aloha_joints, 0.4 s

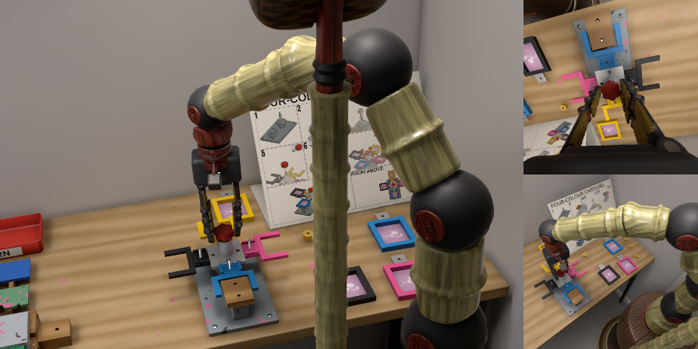R joints -38 2 27 93 -1 57 42, 451 325 133, 1 -1 -100, 5 100 -1, 39. Torso joints 121. Camera -799 341 1059, 84 -7 -54, -11 -99 -5
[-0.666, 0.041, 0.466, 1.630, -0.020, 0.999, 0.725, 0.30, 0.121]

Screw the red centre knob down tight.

[-0.664, 0.038, 0.468, 1.632, -0.008, 0.998, 1.673, 0.25, 0.121]
